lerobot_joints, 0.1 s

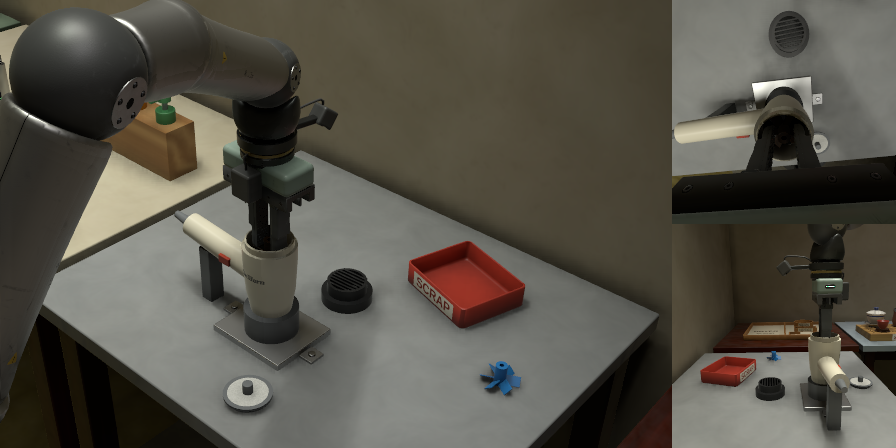R joints 18 26 37 97 -17 62 -155, 543 86 147, 0 0 -100, -2 -100 0, 23. Torso joints 429. Camera -128 -620 804, 63 56 -55, 67 -74 2
{"j1.pos": 18.2, "j2.pos": 26.3, "j3.pos": 36.7, "j4.pos": 97.3, "j5.pos": -17.4, "j6.pos": 62.3, "j7.pos": -154.9, "grip.pos": 21, "t1.pos": 428.5}

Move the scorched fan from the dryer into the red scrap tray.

{"j1.pos": 18.1, "j2.pos": 26.2, "j3.pos": 36.7, "j4.pos": 97.4, "j5.pos": -17.3, "j6.pos": 62.3, "j7.pos": -154.8, "grip.pos": 8, "t1.pos": 428.5}
